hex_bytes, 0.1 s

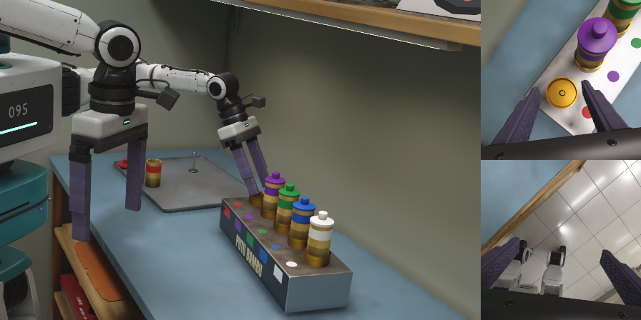R -164 376 879, 0 100 0, -38 0 -92, 128. L 95 506 1449, 43 88 -20, -44 0 -90, 65. Base. Camera 637, 3 29 96, 100 -9 0

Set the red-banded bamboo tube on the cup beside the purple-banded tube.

8008008008008008000007847C57617FC7BD7FE861800800800
